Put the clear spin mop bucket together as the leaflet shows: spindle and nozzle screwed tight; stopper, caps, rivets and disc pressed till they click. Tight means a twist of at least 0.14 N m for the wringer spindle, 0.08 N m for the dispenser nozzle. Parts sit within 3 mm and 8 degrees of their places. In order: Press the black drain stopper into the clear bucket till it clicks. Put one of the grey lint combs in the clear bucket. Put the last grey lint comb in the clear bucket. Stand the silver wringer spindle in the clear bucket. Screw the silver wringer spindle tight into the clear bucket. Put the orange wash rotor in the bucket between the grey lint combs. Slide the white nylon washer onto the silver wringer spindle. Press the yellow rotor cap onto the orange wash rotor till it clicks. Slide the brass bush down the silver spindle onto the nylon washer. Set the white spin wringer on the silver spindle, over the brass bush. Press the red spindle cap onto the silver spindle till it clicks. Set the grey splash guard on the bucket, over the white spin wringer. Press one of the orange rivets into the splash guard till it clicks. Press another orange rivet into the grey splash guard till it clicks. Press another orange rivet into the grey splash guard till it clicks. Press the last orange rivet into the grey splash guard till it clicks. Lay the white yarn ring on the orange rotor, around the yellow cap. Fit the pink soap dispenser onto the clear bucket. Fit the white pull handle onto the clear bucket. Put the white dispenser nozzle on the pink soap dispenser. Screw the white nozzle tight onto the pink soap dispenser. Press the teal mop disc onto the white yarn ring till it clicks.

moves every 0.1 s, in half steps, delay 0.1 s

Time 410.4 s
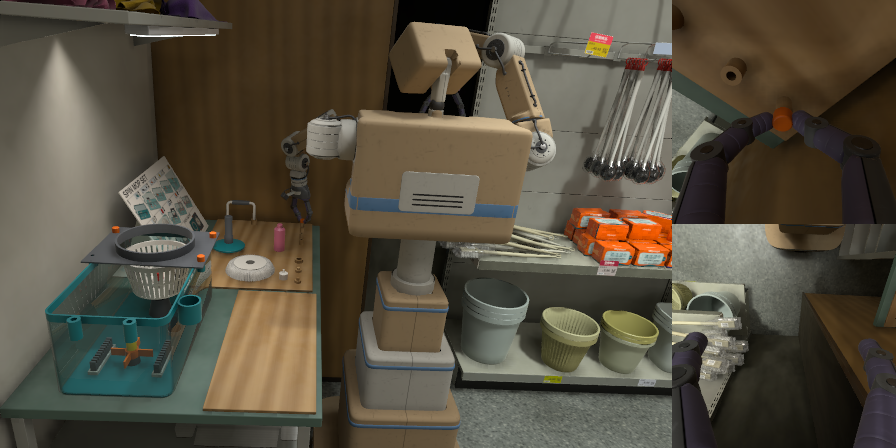C522 R597561659500600500400500494126t500426646i500574647e621504604 L483668682511599513425500566012t500513646i500485646e502570635

L498468490500498500500
L490446481500494500500t500483492
L467442458500484500500
L444450436500474500500
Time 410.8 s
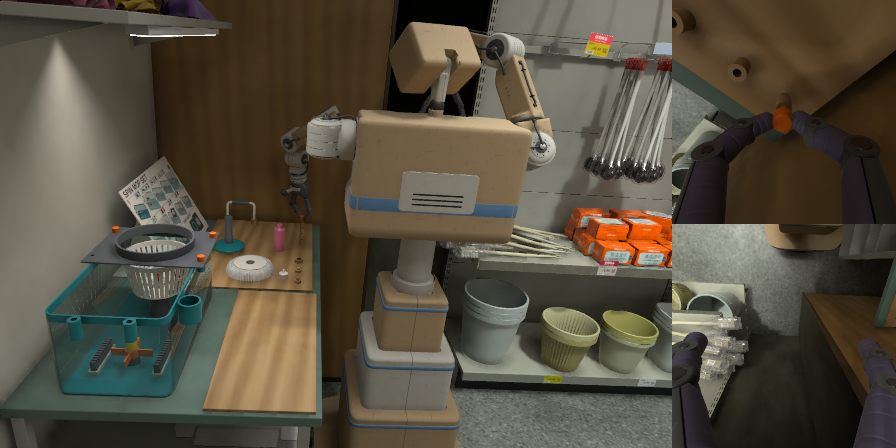C522 R597561659500600500400500494126t500426646i500574647e621504604 L483665681511599513424500566011t500513646i500485646e505566635

L434456425500468500500
L430458422497466500500
L431458423497468500500
L434460425497470500500
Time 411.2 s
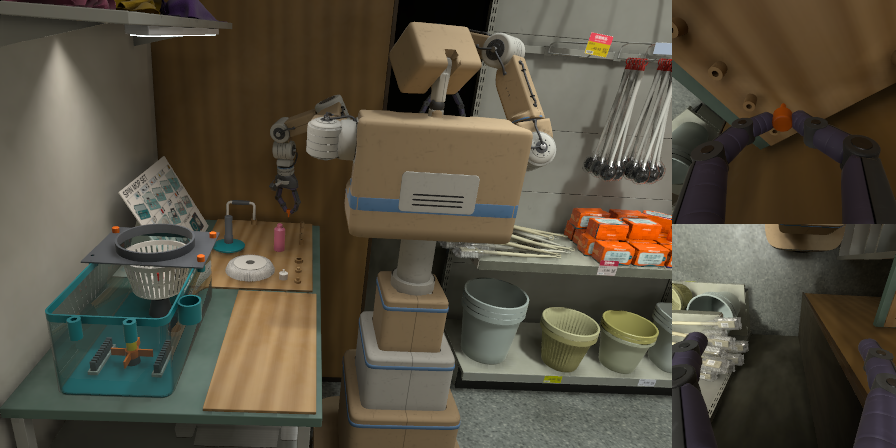C522 R597561659500600500400500494126t500426646i500574647e621504604 L471655668508598516413499550011t500513646i500485646e505558635

L442464432500472500500
L456472446500478500500
L474482468497488500500
L492490488497496500500
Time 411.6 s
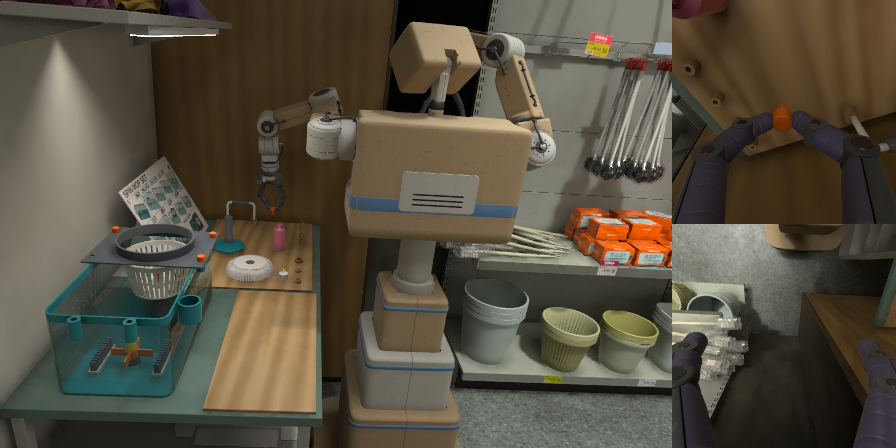C522 R597561659500600500400500494126t500426646i500574647e621504605 L458647653505598517405500530011t500513646i500485646e500552634

hold
hold
hold
hold
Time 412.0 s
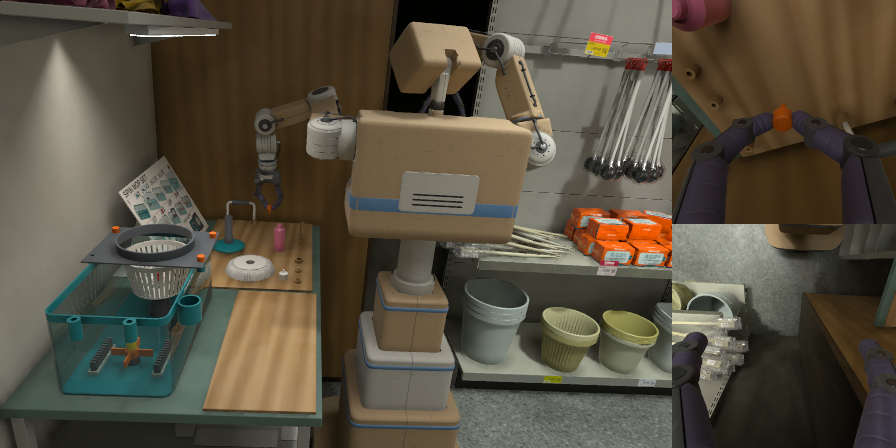C522 R597561659500600500400500494126t500426646i500574647e621504605 L455646651504599516404500527011t500513646i500485646e499552634

B497500500
B488500500
L502496494 B474501500
B462501500
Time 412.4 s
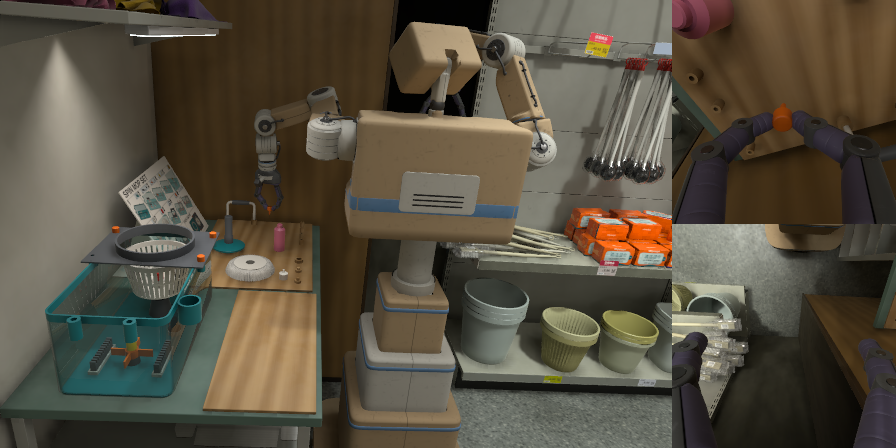C522 R597561658500600499400500494126t500426646i500574647e622504602 L456646650505599516404500527011t500513646i500485646e499552632

B450501501
B442501501
B437501501
B436500501
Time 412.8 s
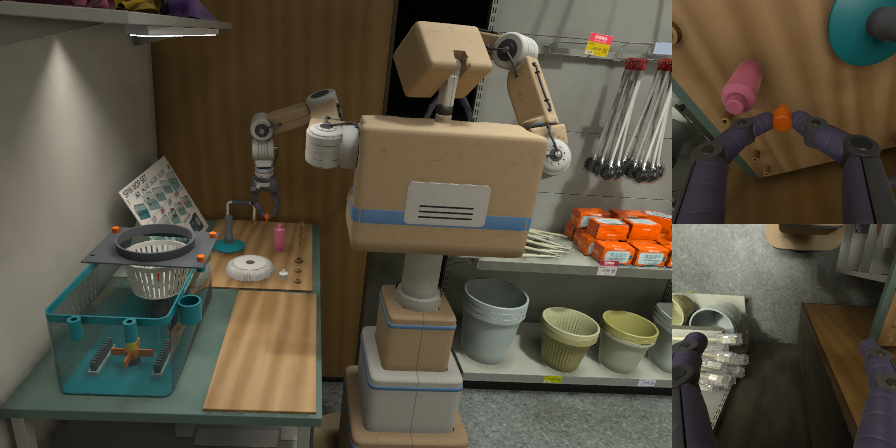C522 R598560634500600500400500494126t500426646i500574647e623503582 L456646626504599516404500527011t500513646i500485646e500552612

B438500501
B443501500
B452501500
B464501501
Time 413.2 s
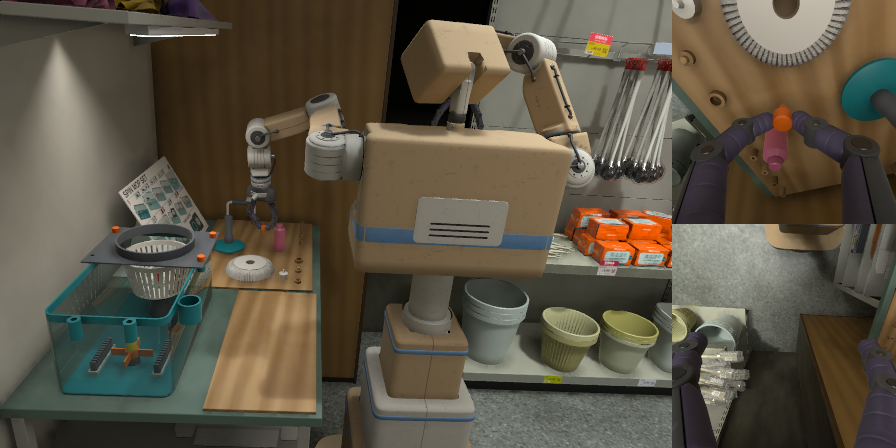C522 R599560609500600500400500494126t500426646i500574647e623504557 L457646600504599516404500527011t500513646i500485646e501552586

B477500501
hold
hold
hold
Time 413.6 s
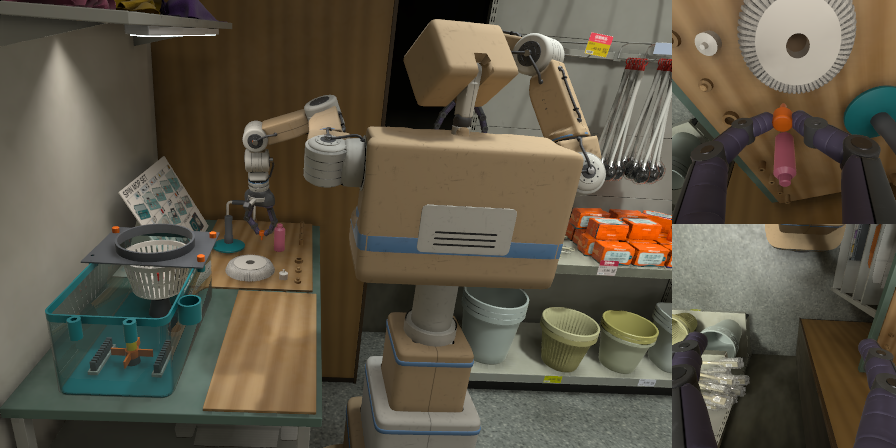C522 R599561601500600500400500494126t500426646i500574647e623504547 L458646592504599516404500527011t500513646i500485646e501552575

hold
hold
hold
hold
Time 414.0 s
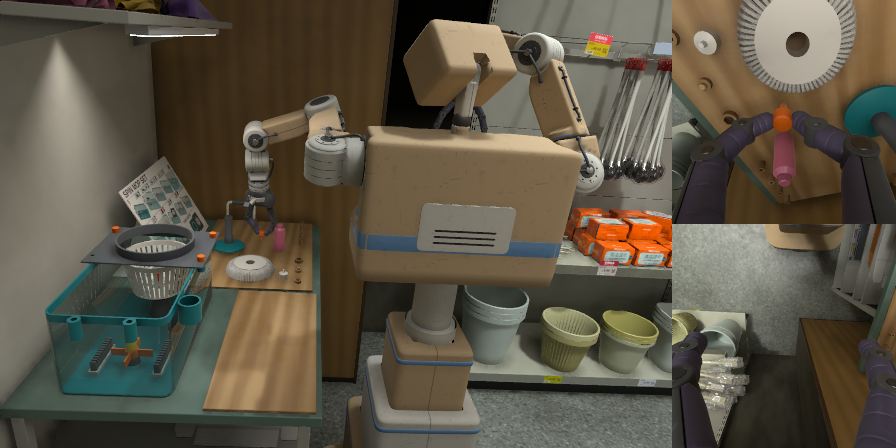C522 R599560601500600500400500494126t500426646i500574647e624504547 L458646592504599516404500526011t500513646i500485646e501552576

hold
hold
hold
L499494494
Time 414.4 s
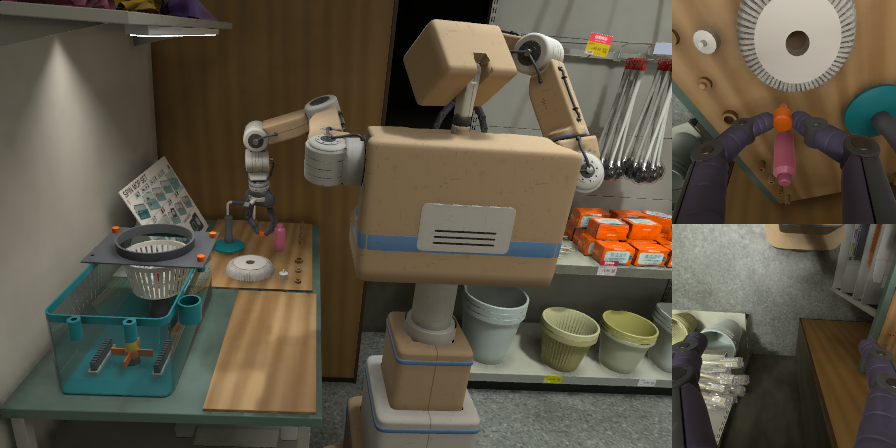C522 R599561602500600500400500494126t500426646i500574647e624504547 L458646593504599516404500527011t500513646i500485646e501552576

L483480483500492500500e481478495
L464466471500484500500e465462489
L446456456501478498500e450460485
L432452444501472498500
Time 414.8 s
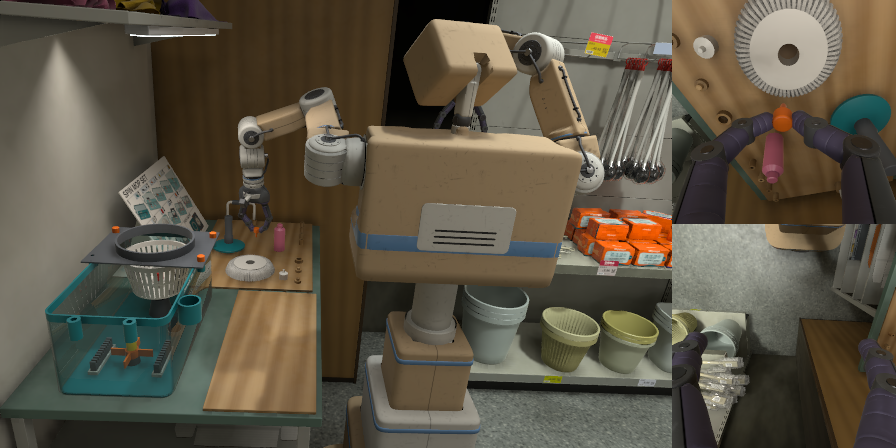C522 R599561602500600500400500494126t500426646i500574647e624504547 L454643590504599516402500521011t500513646i500485646e498548574

L424450438501470498500
L423452439500470500500e434454467
L426452439500470500500e434452461
L426452439500468500500
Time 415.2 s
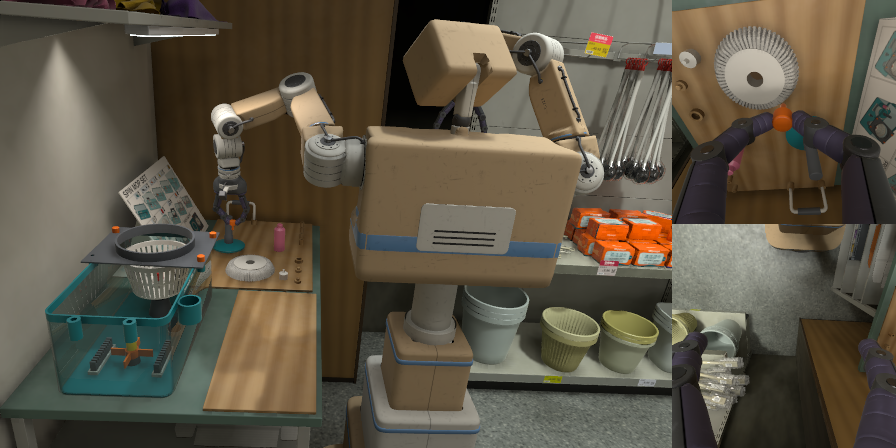C522 R599561602500600500400500494126t500426646i500574647e624504547 L436632576501598518400501498011t500513646i500485646e484539569

L424452438500468500500
L426454439500470500500
L426454436500470500500
L427454435502468501500
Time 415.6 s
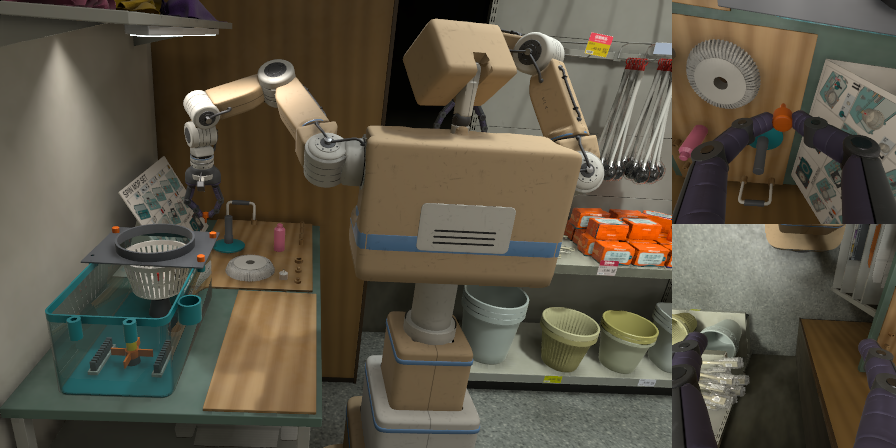C522 R599561602500600500400500494126t500426646i500574647e624504547 L420623563497598518403502475011t500513646i500485646e472532560

L428458433502468501500
L429460429500470500500
L430464424501470498500
L433466421502468501500
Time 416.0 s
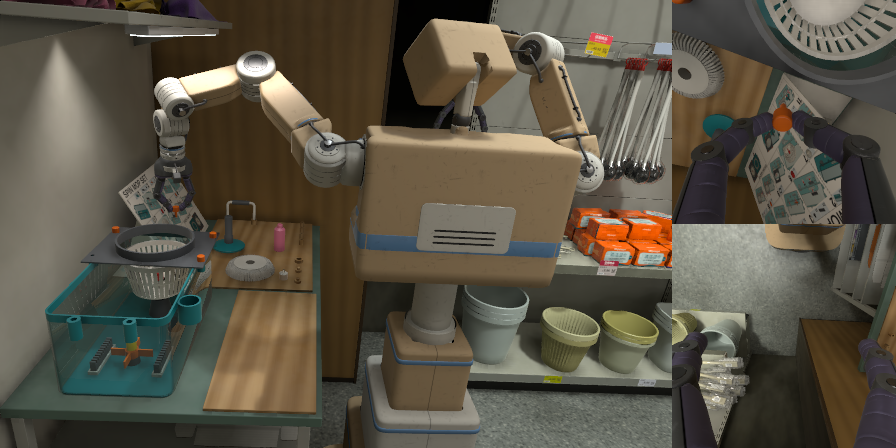C522 R599561602500600500400500494126t500426646i500574647e624504547 L404614549493598518411502454011t500513646i500485646e460528548

L435472418502468501500
L438476415502468501500
L445482413502470501500
L448488408502470501500
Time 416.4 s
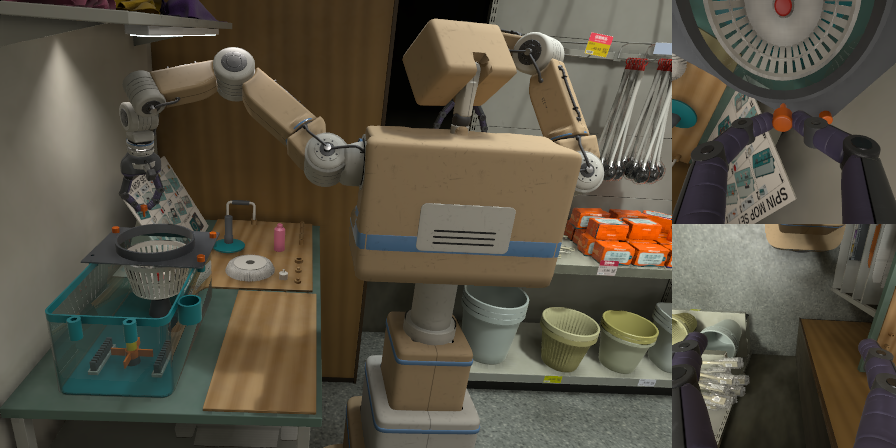C522 R599561601500600500400500494126t500426646i500574647e624504547 L390609531490598517425503434011t500513646i500485646e450526533

L449496404502468501500
L454502405500470503500
L457512405500470503500
L460522413500470503500
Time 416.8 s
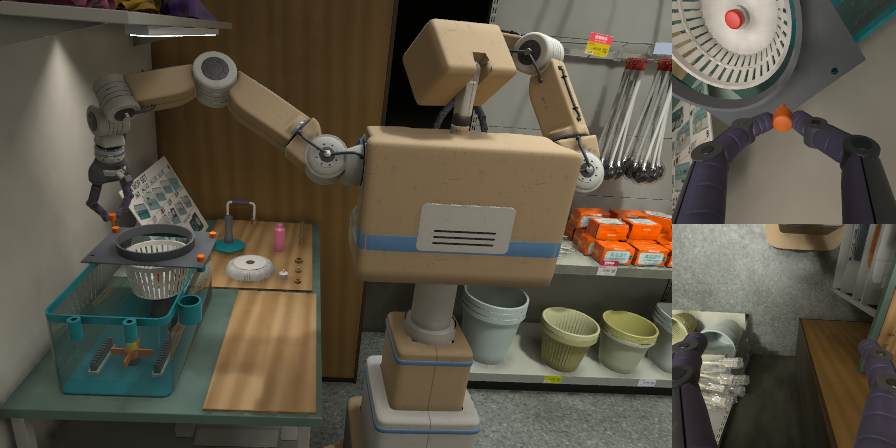C522 R599561601500600500400500494126t500426646i500574647e624504548 L379610511486598515441504419011t500513646i500485646e443528517

L473538439502476501500e472550459
L485544465502484501500
L494530485499492502500
hold
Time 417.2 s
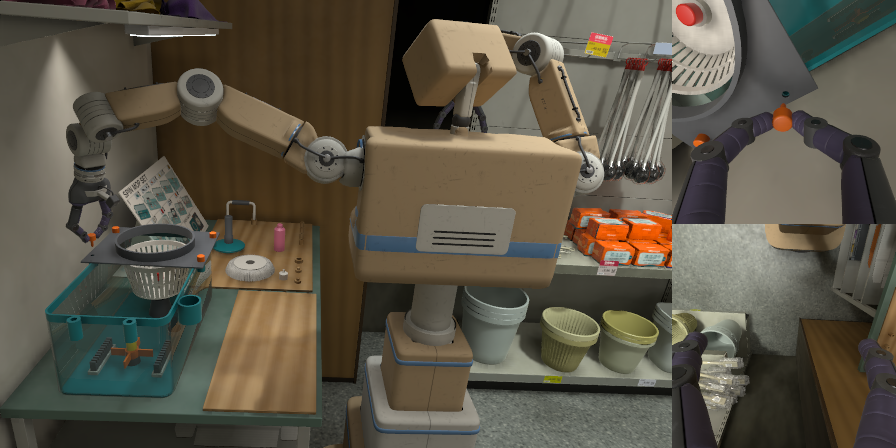C522 R599561601500600500400500494126t500426646i500574647e624504548 L374618500484598514454505411011t500513646i500485646e438537507

hold
hold
hold
L504498498
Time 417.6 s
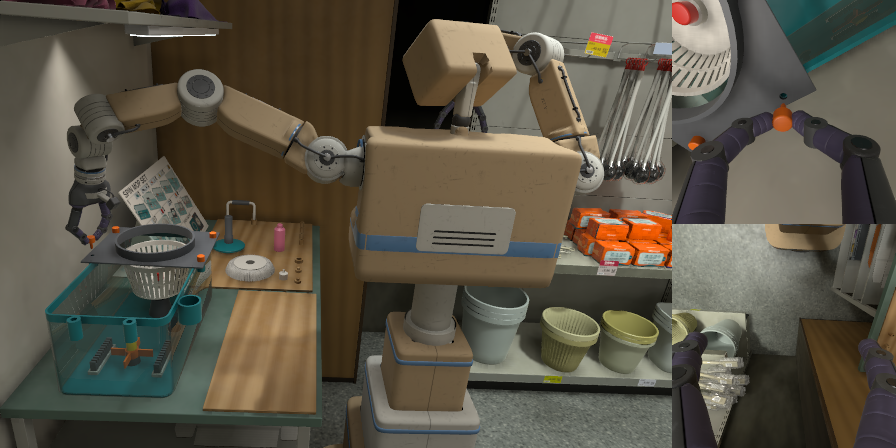C522 R599561602500600500400500494126t500426646i500574647e624504548 L374618500483598513454504411011t500513646i500485646e437537507

L503500500
L502504501
L500506500498500499500
L501502498
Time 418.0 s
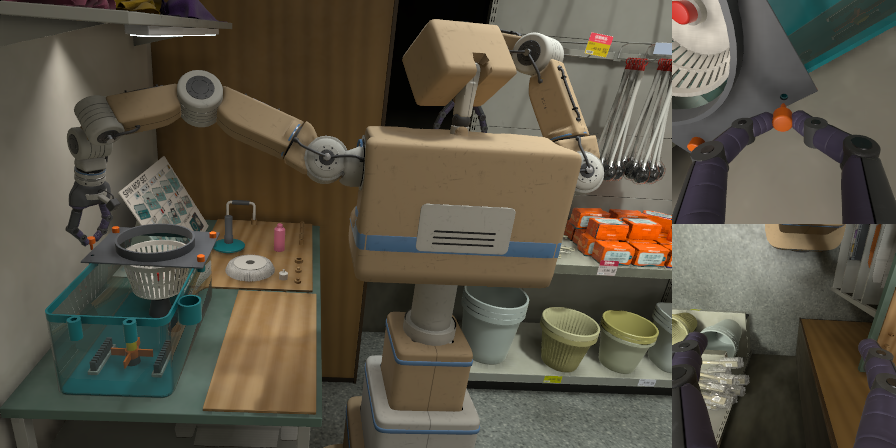C522 R599561602500600500400500494126t500426646i500574647e624504548 L373619500483598513454504411011t500513646i500485646e437538507

hold
hold
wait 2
L504498498
L507498498
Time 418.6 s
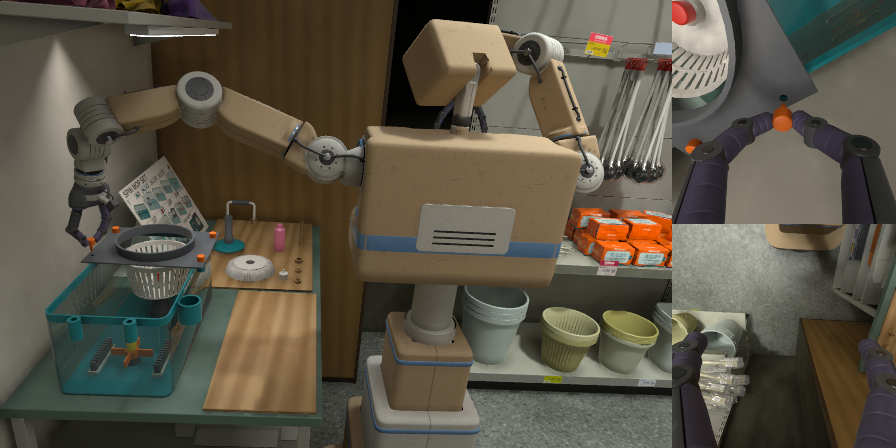C522 R599561601500600500400500494126t500426646i500574647e624504548 L373620500484598512454503411011t500513646i500485646e437538507

hold
hold
hold
L501498498501500498500
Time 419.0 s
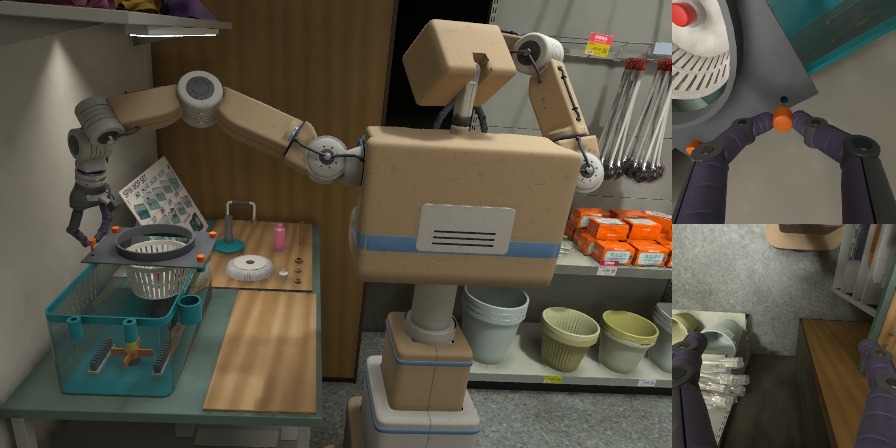C522 R599561601500600500400500494126t500426646i500574647e624504548 L374620500483598512454503411011t500513646i500485646e437538508

L501500498
L501504498
L504506498
L504508498
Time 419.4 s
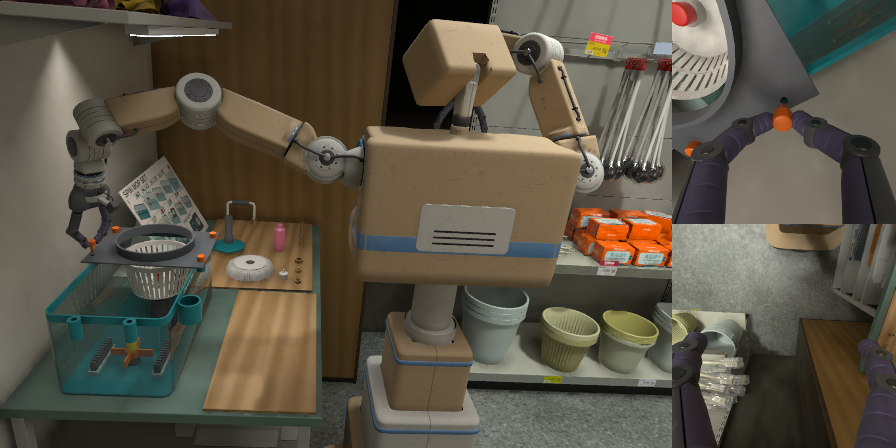C522 R599561601500600500400500494126t500426646i500574647e624504548 L373621501484598513454504411011t500513646i500485646e437539507

L504508498
L503508497
L503508497
L504508498
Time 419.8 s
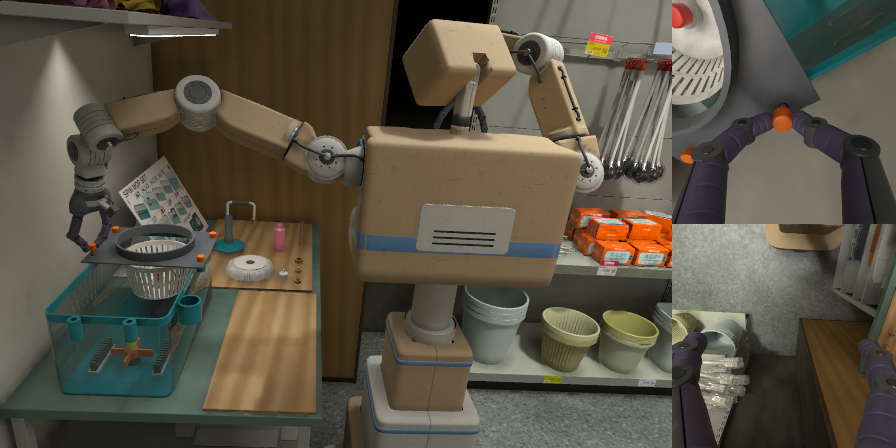C522 R599561601500600500400500494126t500426646i500574647e624504548 L373623500484598513454504411011t500513646i500485646e436540507

L504508498
L504508498
L501506498
L501502498
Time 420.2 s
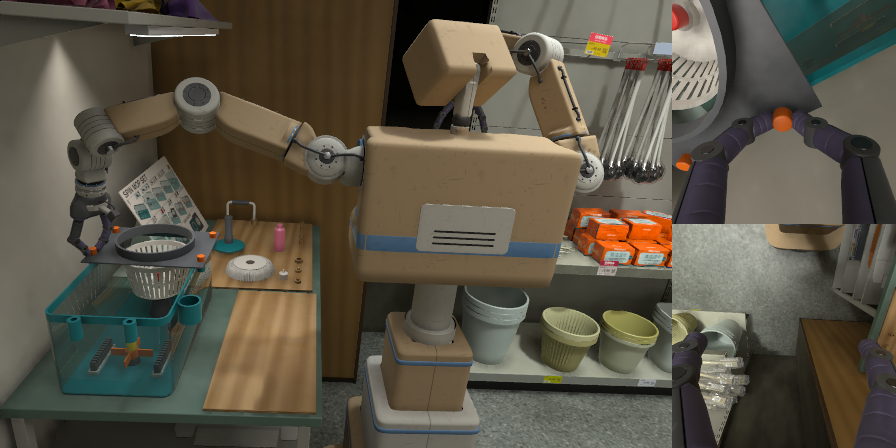C522 R599561601500600500400500494126t500426646i500574647e624504548 L374626500484598513454504411011t500513646i500485646e436541508

hold
L504498498
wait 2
Lt500490496i500516494
Lt500498499i500503499
Lt500502500i500498500
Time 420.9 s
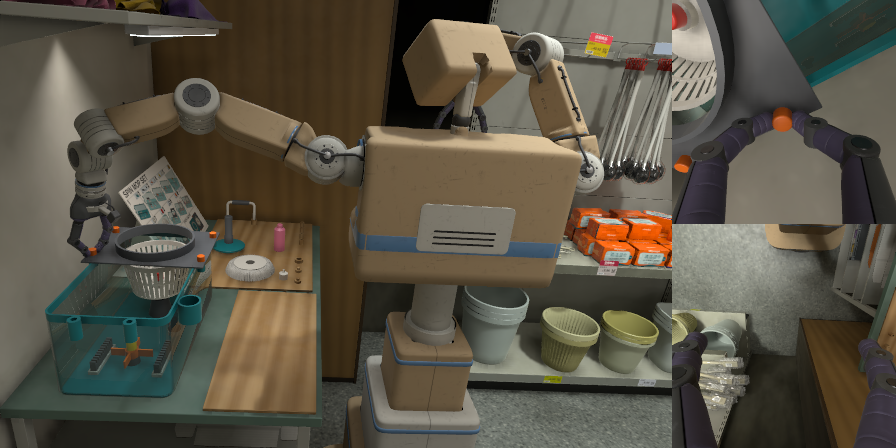C522 R599561601500600500400500494126t500426646i500574647e624504548 L373626500484598513454504411012t500513646i500485646e436542508

Lt500504500i500497500
Lt500505500i500496500
Lt500504500
Li500499500
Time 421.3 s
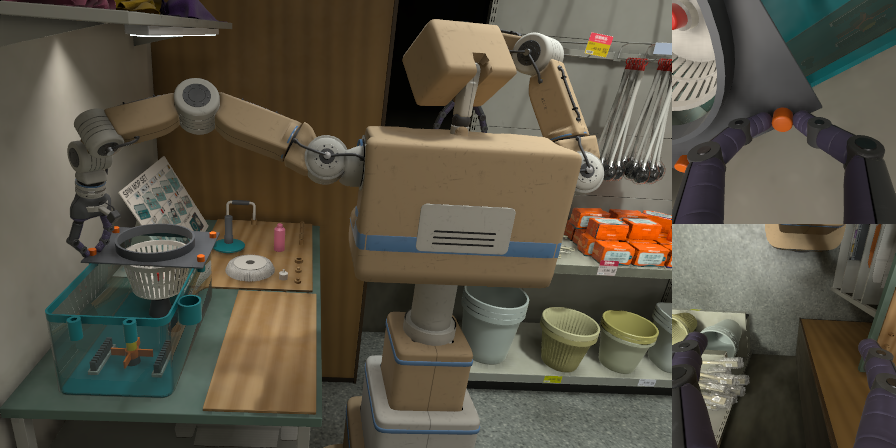C522 R599561601500600500400500494126t500426646i500574647e624504548 L373626500484598513454504411018t500516646i500482647e436542508

Lt500503501
L503492500
L503476500
L498466493t500502500
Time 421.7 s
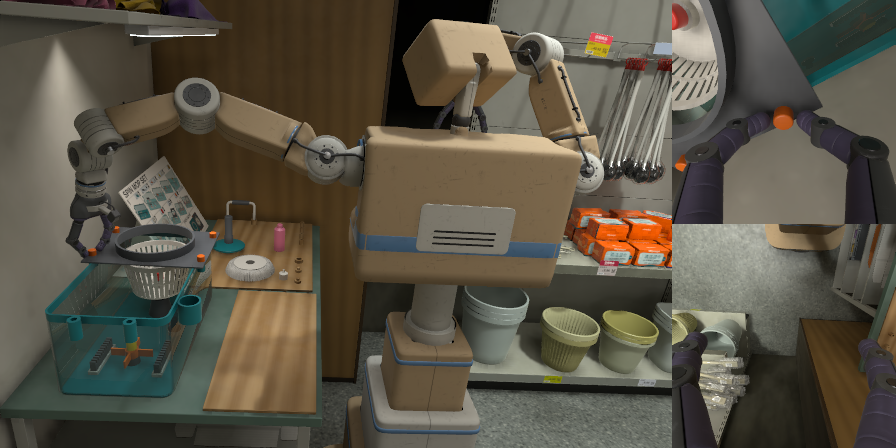C522 R599561601500600500400500494126t500426646i500574647e624504548 L374626501484598513454504411023t500520646i500480647e436541508

L491476480t500501500e494514469
L490494474e489530463
L496508483i500499500
L501514493
